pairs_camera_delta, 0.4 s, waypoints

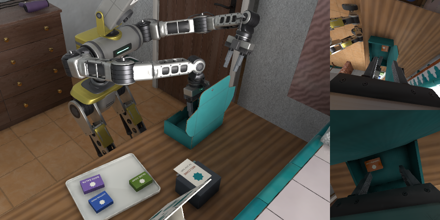R 140 1 1340, 10 86 50, -72 41 -56, 77. L 284 -187 1361, -32 90 31, 70 44 -56, 40. Base. Camera 928, 3 -79 -61

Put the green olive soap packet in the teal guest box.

R: position x=-112 y=+53 z=-78 rotation rx=-0.1 ry=+8.3 rz=+6.8 grip=-3 | L: position x=-1 y=+40 z=-62 rotation rx=-9.0 ry=-9.2 rz=+5.7 | base forward=+0 left=+0 turn_left=+0.0
